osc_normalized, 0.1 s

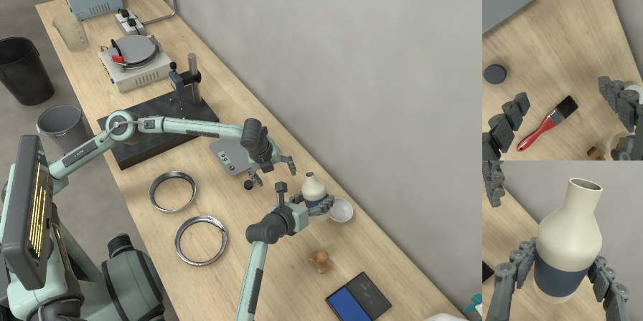R 769 -227 1045, 90 17 -39, 35 -81 46, 64. L 736 -82 992, 35 -11 -93, 86 -35 36, 96. Camera 345 -497 1823, 32 51 -80, 85 -53 0

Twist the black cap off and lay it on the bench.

[0.090, -0.108, -0.029, -0.055, 0.028, -0.086, 0.14, 0.077, -0.082, 0.018, -0.030, -0.105, -0.033, -1.00]
